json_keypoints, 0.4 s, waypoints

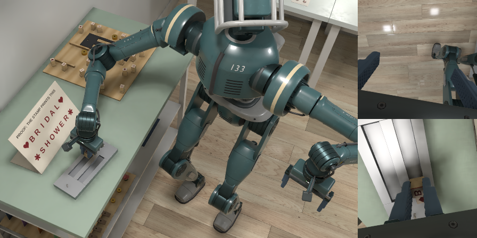R 501 -283 54, 2 -13 -99, 12 -98 13, 17. L 296 433 302, 0 0 -100, 0 -100 0, 110. Base. Camera 1044 499 1456, -50 -35 -79, -63 78 5
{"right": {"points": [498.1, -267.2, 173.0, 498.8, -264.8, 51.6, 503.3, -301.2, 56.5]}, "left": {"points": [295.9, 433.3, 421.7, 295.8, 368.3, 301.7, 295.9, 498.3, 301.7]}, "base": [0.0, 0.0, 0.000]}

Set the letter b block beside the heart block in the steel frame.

{"right": {"points": [492.4, -268.0, 165.9, 494.1, -273.9, 45.7, 496.4, -293.6, 48.3]}}
